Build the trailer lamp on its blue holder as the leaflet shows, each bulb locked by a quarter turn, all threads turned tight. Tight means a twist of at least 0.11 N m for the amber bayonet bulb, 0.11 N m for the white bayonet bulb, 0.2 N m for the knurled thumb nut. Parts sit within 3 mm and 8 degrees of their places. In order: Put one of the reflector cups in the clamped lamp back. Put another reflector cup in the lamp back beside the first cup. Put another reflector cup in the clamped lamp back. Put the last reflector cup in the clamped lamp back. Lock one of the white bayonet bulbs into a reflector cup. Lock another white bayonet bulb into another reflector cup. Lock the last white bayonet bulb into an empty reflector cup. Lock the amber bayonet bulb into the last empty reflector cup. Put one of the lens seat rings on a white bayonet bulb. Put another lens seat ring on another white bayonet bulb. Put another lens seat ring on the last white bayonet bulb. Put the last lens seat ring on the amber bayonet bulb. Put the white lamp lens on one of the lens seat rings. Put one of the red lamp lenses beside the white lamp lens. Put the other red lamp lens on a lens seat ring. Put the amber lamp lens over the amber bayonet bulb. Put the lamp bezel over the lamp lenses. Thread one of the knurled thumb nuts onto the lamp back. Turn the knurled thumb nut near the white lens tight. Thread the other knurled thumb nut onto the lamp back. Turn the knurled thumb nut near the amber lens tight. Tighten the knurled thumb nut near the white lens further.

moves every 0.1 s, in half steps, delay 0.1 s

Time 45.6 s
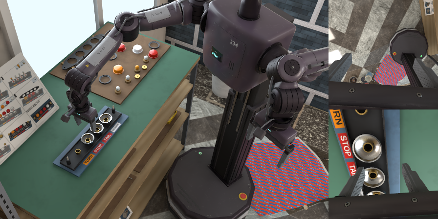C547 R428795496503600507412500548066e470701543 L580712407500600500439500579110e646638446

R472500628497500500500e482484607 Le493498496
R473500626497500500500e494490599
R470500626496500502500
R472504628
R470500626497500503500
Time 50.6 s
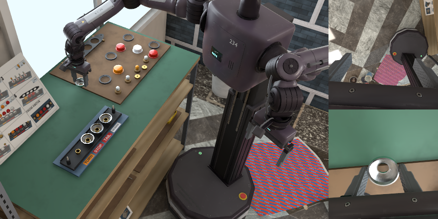C547 R412800561500600500412500547054e471699596 L579712408500600500439500579110e645638446

R544460379
R546460380
R544460381
R543460380e485484427
R543462380e489470413
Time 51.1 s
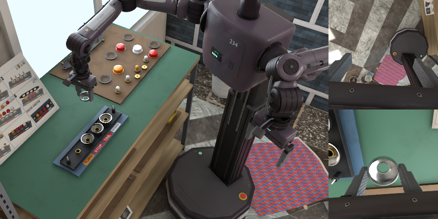C547 R423790531500600500412500547054e467695585 L579712407500600500439500579110e646638446

R543462380e493466408
R542464384e500474404
R537472399e505486413
R531484418
R520504451
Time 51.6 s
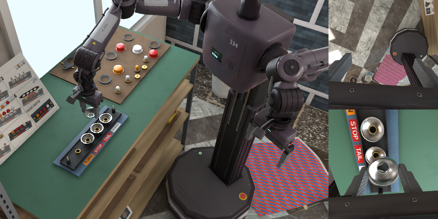C547 R434780496500600500412500547054e466688561 L579712407500600500439500579110e646639446

R509516478
R504512496
R501502501
hold
hold
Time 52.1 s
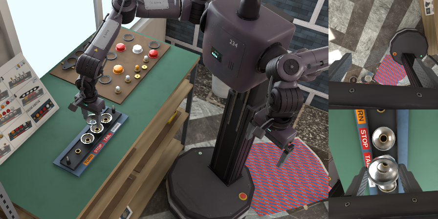C547 R436782491500600500412500547054e467690555 L579712407500600500439500579110e646639446

hold
hold
R499500504
hold
R500500506
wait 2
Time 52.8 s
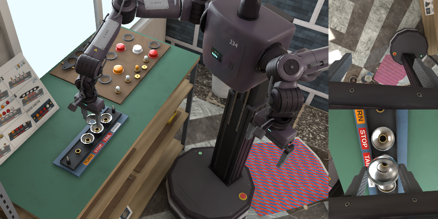C547 R436782491500600500412500547054e467690555 L579712407500600500439500579110e646639446

hold
B503501500
B511505500
B522510500
B532514500
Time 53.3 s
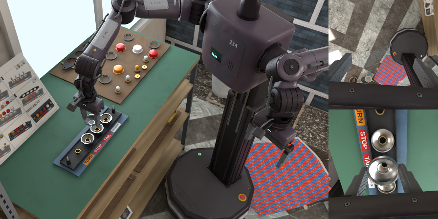C547 R435782490500600499412500547054e466690553 L579712406500600500439500579110e645639444

B538517500
B539517500
B535515500
B527512500
B516507500
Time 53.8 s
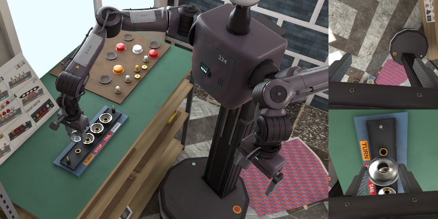C547 R423783468500600501412500547054e456690534 L566713383500600501439499579110e634638425

hold
hold
hold
hold
hold
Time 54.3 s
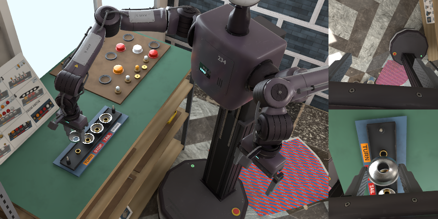C547 R423782468500600499412500547054e453690532 L567712384500600500439500579110e633639422

hold
hold
hold
hold
hold
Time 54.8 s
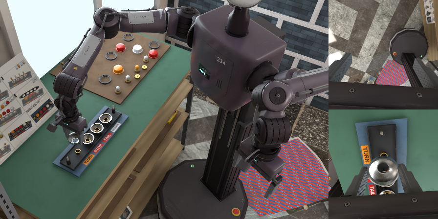C547 R422783467500600500412500547054e453690531 L566712383500600500439500579110e632639422

R500514503
R500532503
R503556505
R503568505
R502558507
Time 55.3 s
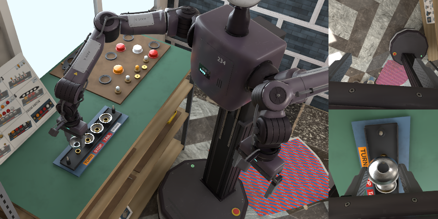C547 R423792468501600500412500547054e453693530 L566712383500600500439500579110e632639422

R502538504
R503518503
hold
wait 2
R500500503
R499502501500502500500
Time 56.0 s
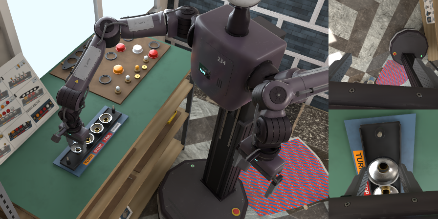C547 R423799468500600500412500547054e454699529 L566712383500600500439500579110e632639422

R501504501
R501508501
R501510501
R500510503
R500508503
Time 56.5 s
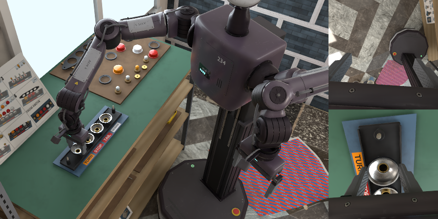C547 R423801468500600500412500548054e454700528 L566712383500600500439500579110e632639422

R502508504
R503508503
hold
hold
hold
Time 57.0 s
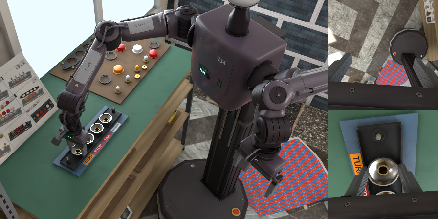C547 R423803468500600500412500548054e454701527 L566712383500600500439500579110e632639422

hold
R500500503500500500512
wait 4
R503500503
R503494503
R503482503
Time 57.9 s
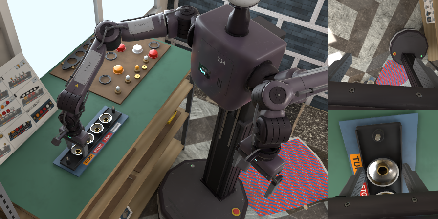C547 R423804468500600500412500548066e454701527 L566712383500600500439500579110e632639422

R503466511
R510450531e492464536
R520446556500496500500
R532460587500490500500
R539476610500484500468
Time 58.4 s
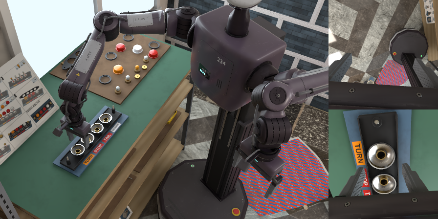C547 R425794474500600500412500547066e452694537 L566712383500600501439500579110e632639422

R542488621499478499500
R545496624500472497500
R545498624501470499500e532494612
R544496622500470500500
R545496621500468500500
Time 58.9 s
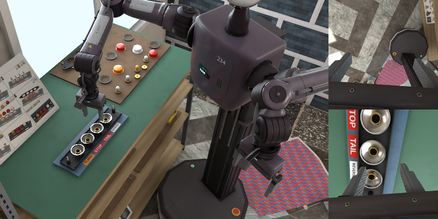C547 R436791507500600500403500526052e457691571 L566712383500600500439500579110e632638422

R546496622501468499500
R545496624501470499500
R545498621500472500500
R543502614500476500500
R540510605501482501500
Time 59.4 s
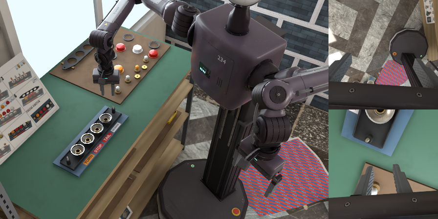C547 R447790537500600499400500499034e480696603 L566712383500600500439500579110e632638421

R532524587503490500500
R522534560501496499500
R510534528500498500500
R503526508
hold
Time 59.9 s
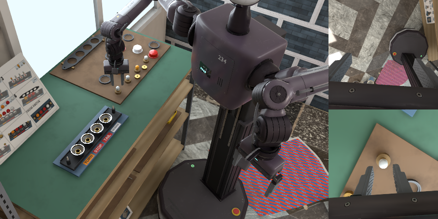C547 R455796560500600500401500488034e497699613 L566712383500600500439500579110e632638421

hold
hold
hold
hold
hold
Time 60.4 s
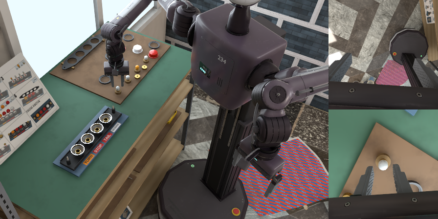C547 R455798561500600500401500487034e497698613 L566712383500600500439500579110e632638421

R501500499
R503500497
hold
hold
R501506501
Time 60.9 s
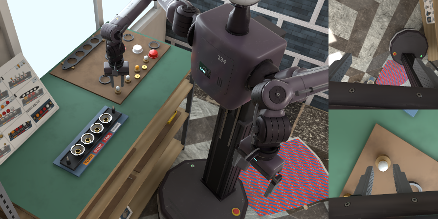C547 R455798560500600500401500487034e497698613 L566712383500600500439500579110e632638421

R501516501
R501520501
R503520500
hold
R503502503
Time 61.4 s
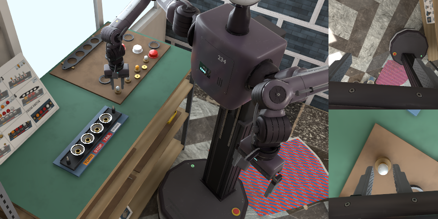C547 R455803560500600500401500487034e494698612 L566712383500600500439500579110e632638421

hold
R503498500500500500474
hold
hold
hold
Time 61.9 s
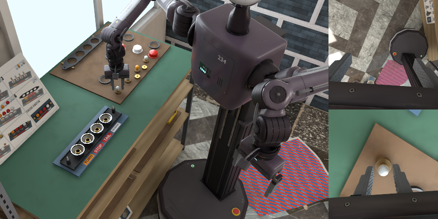C547 R455803560500600500401500487034e494698612 L566712383500600500439500579110e632638421

hold
hold
hold
hold
R501488501
R503472500
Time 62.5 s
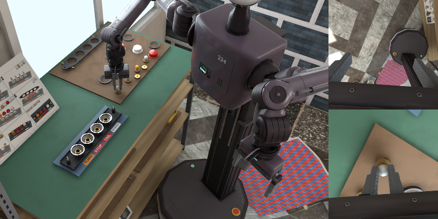C547 R455803560500600500401500487016e494698612 L566712383500600500439500579110e632638421

R501450496
R499434486
R493436454500494500500
R487448419501486499500
R481468395501470499500
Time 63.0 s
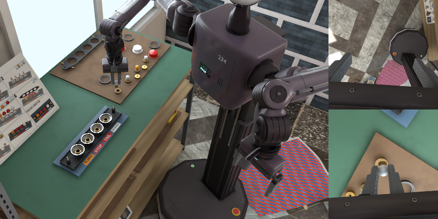C547 R454788553500600499401500484016e495698612 L566712384500600500439500579110e632638421

R479482382500454500500
R479488379500448500500
R481492384500450500500
R484504397499464501500
R488520417499482501500
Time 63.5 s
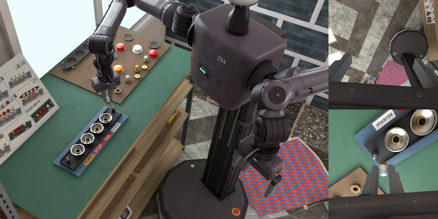C547 R448785521501600501417501445016e468694591 L566712383500600500439500579110e632638421

R493536451499494501500
R498546482
R500540497
R500528503
R502514504
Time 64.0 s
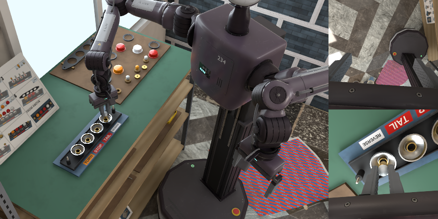C547 R446794511500600500419500441016e460696578 L566712383500600500439500579110e632638421

hold
hold
hold
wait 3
R503498503
hold
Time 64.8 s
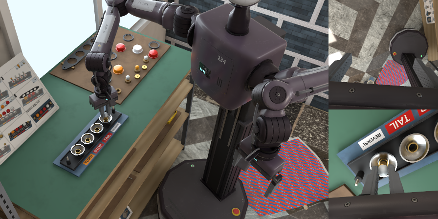C547 R446796511500600500419500441016e460697577 L566712383500600500439500579110e632638421

hold
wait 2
R499500501
R499502501
R501508501
R503510503
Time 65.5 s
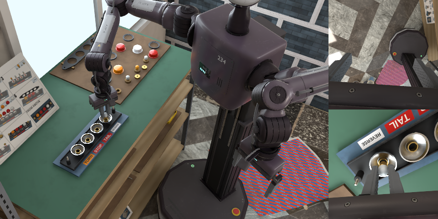C547 R446796512500600500419500441016e460697578 L566712383500600500439500579110e632638421

R501510501
R501510501
R501514501
R501510501
hold
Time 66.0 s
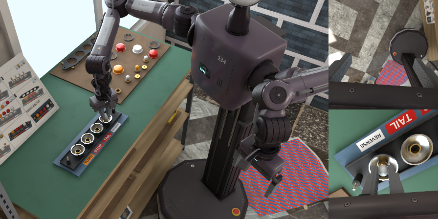C547 R446799512500600500419500441016e459698577 L566712383500600500439500579110e632638421

hold
R503500503500526500500
R501500501500556500500
R501500501500582500500
R501500501500600500500
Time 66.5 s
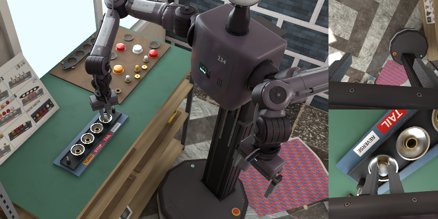C547 R446800511500600500406500466016e459699577 L566712383500600500439500579110e632638421

R500500503500606500500e498504496
R500500503500608500500
R500500503501604501500
R500500503501598501500
R500500503500582500500
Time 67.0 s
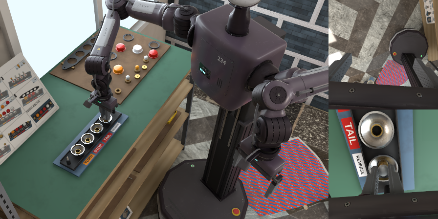C547 R446800511500600500421500561016e460701577 L566712383500600500439500579110e632638422

R500500503500562500500
R500500503500544500500e497496495
R500500503499530501500
R500500503500516503500
R500500503501506501500
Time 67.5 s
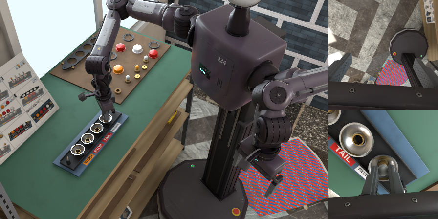C547 R446800511500600500457500590016e460701578 L566712383500600500439500579110e632639422

hold
R500500503500502500500
R500500503500502500511
hold
hold
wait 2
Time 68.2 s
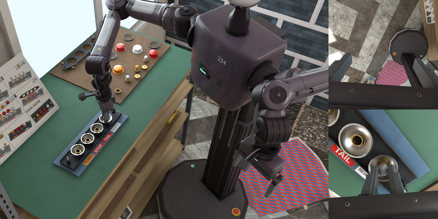C547 R446800512500600500458500591024e460701578 L566712383500600500439500579110e632639422

hold
R503496500
R503484500
R502470504
R508458521
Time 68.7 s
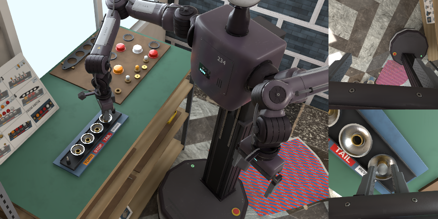C547 R446798512500600500459500591027e460701578 L566712383500600500439500579110e632639422

R515452546500494500507
R526468585500476500500
R533488616500458500500
R538500628500444500500
R540502630500436500500
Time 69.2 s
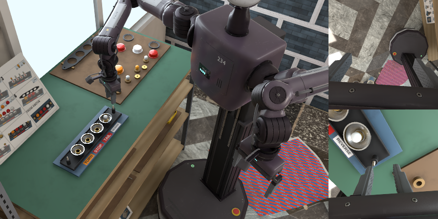C547 R452790533500600500439500579034e472697596 L566712383500600500439500579110e632639422

R538502628500432500500
R537500627501432499500e618486566
R538500625501436499500
R536504618500444500500
R531514597501464501500
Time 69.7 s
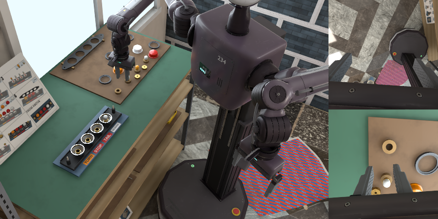C547 R462791568501600500404501529034e505693616 L566712383500600500439500579110e632638421

R522526568501482501500
R509530535
R502528510
R500516500
R503504500
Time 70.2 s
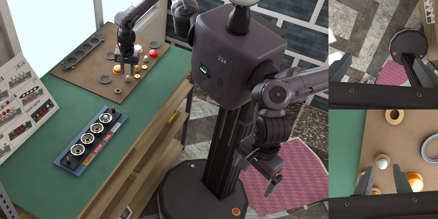C547 R466797581500600500401500516034e516689619 L566712383500600500439500579110e631638421

hold
hold
hold
hold
R500498497
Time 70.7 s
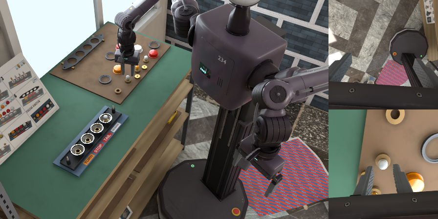C547 R466798581500600500401500516034e515689619 L566712383500600500439500579110e632638421

hold
hold
R503500500
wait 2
R501508501e497506500
R503518500e493512499
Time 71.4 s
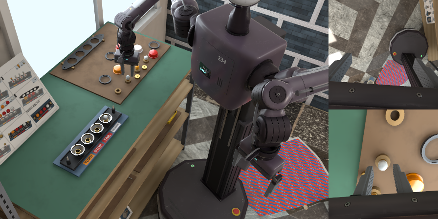C547 R466798580500600500401500516034e515689619 L566712383500600500439500579110e632638421

R503522500
R503520500
R503510500
hold
hold
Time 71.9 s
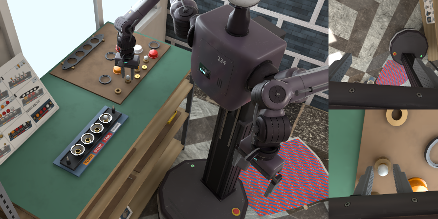C547 R466803580500600500401500516034e513691618 L566712383500600500439500579110e631639422

R503498500500500500474
hold
hold
hold
hold
hold
